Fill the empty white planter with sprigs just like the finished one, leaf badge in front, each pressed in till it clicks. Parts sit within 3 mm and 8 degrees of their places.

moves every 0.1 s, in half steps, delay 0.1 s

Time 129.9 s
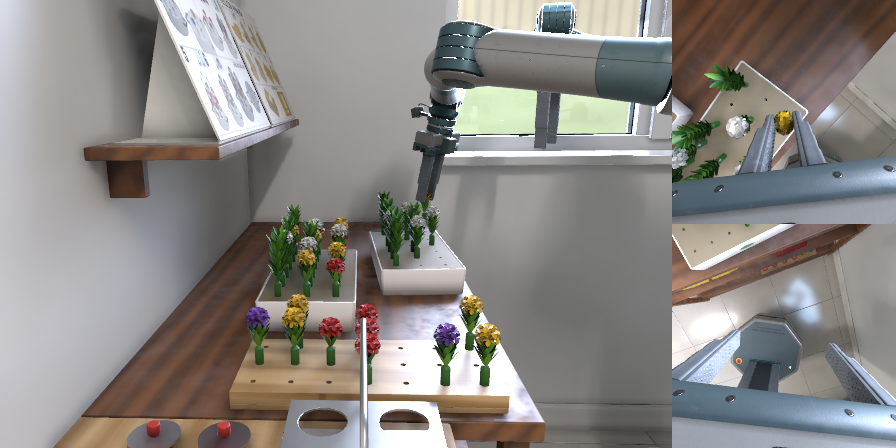C513 R620529559500600500551500586128e655468635 L556565586485598514570500572026e558483493

hold
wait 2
L504502498
L504506498
L505512496
L504512498
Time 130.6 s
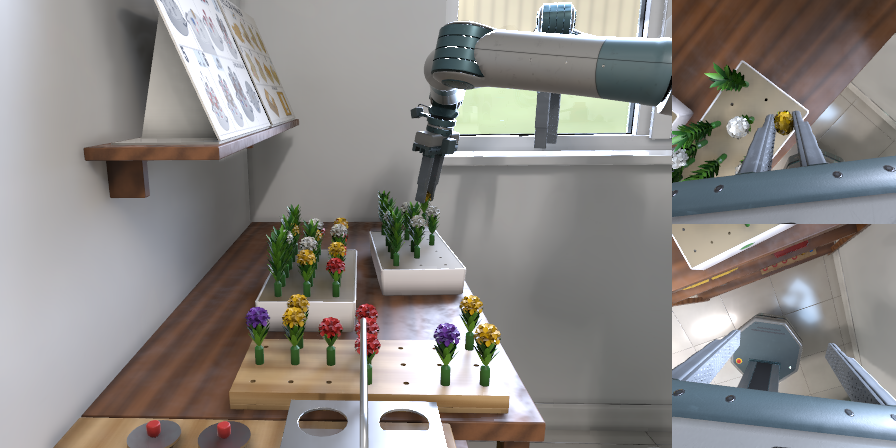C513 R620529559500600500551500586128e655468635 L556565586484598514569500572026e558483493

L504512498
L501512498
L501512498
L501512498500500500504
L501512498500500500504
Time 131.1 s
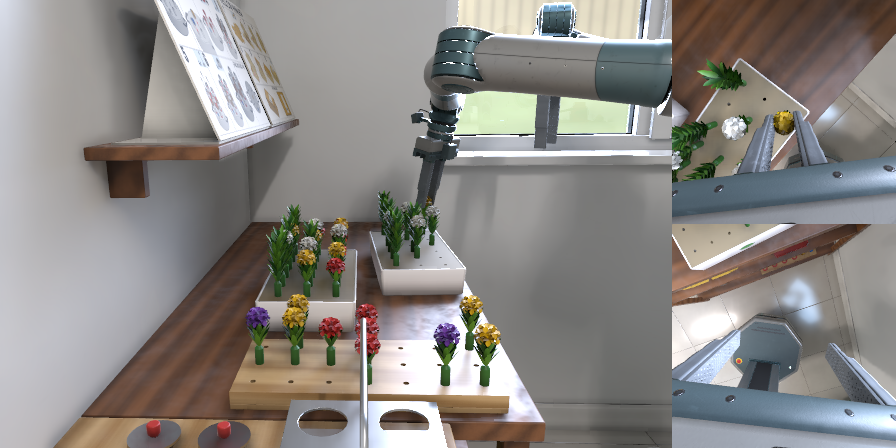C513 R620529559500600500551500586128e655468635 L556569586485598514569500572029e557485493

L502512497
L502512497
L501512498
L501512498
L501512498
